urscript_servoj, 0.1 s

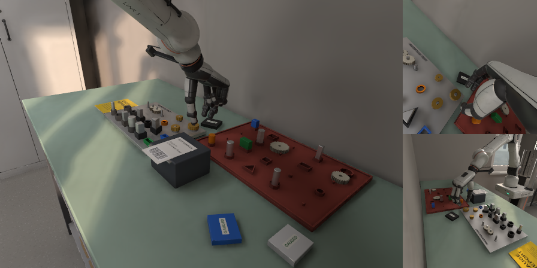R joints -19 33 87 -16 28 6, 751 252 75, 0 0 -100, 97 24 0, 49, tips 21 31 177, 34 100 178, 9 101 178, -14 57 94, -31 55 85. Torso joints 479. Base. Camera 278 -319 394, 57 68 -46, 78 -63 3
servoj([-0.3395, 0.5685, 1.5197, -0.2750, 0.4803, 0.0964])
rq_move(164)
set_thumb([0.021, 0.031, 0.177])
set_index([0.034, 0.100, 0.178])
set_middle([0.009, 0.101, 0.178])
set_ring([-0.014, 0.057, 0.094])
set_little([-0.031, 0.055, 0.085])
set_torso([0.479])
set_base([0.000, 0.000, 0.0000])

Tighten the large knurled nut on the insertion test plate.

servoj([-0.3174, 0.5733, 1.5170, -0.0635, 0.4664, -0.1886])
rq_move(170)
set_thumb([0.021, 0.032, 0.177])
set_index([0.034, 0.098, 0.178])
set_middle([0.009, 0.099, 0.178])
set_ring([-0.014, 0.058, 0.093])
set_little([-0.030, 0.055, 0.085])
set_base([0.000, 0.000, -0.0002])
